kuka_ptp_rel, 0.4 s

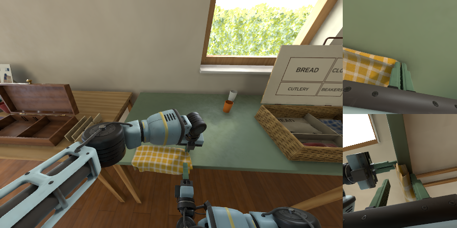R joints 61 21 -100 103 -56 -94 11, 450 -46 4, 100 0 -1, -1 -1 -100, 46. L joints 102 -4 -93 62 72 -82 -111, 545 -62 19, 10 5 -99, 1 -100 -5, 2. Torso joints 421. Base. Head 3 39. Camera 192 4 540, 78 4 -63, 5 -100 0

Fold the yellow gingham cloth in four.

R: PTP_REL {A1 -0.17, A2 0.21, A3 -0.05, A4 0.87, A5 -0.25, A6 -0.44, A7 -0.54}
L: GRIP(4.1)
